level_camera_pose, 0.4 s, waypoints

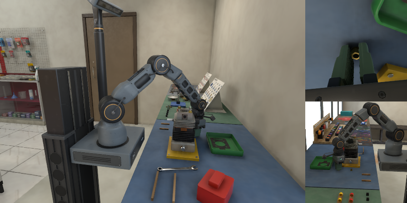R 268 438 935, 0 100 -1, 35 -1 -94, 12. Base. Camera 456, 0 25 97, 100 -1 0
R567610484500600499535499406012 B500500500

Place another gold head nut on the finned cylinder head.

R567606484500600499535499406000
